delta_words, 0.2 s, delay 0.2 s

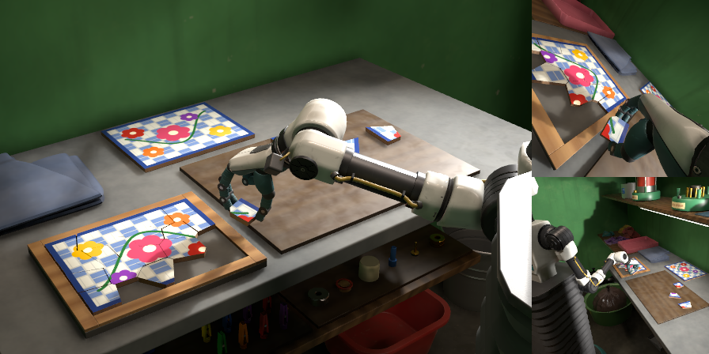R -42 685 1099, -12 99 8, -85 -15 51, 43, tips 14 17 124, 24 75 125, 6 76 125, -10 43 56, -22 42 51. Base. Camera 1599, 0 49 87, 100 1 0

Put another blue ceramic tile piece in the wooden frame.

R left 52 down 8 near 28 tipaway 2 cw 18 tipleft 1 close 14t501509499i500496499m501495499r500500500l500500500 B500500500
